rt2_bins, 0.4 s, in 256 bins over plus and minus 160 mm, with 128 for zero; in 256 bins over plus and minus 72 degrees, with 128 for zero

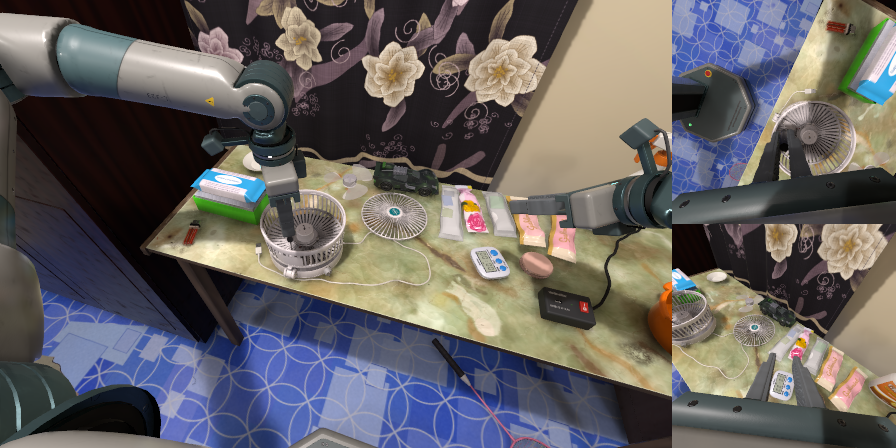R 616 -187 214, 58 41 -71, 57 -82 0, 30. L 481 232 161, 0 0 -100, 83 56 0, 14. Base. Head 17 48. Camera 129 23 613, 64 20 -75, 30 -95 0

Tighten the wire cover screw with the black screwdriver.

0 128 128 128 128 128 128 195 128 128 128 128 128 128 254 128 128 128 128 128
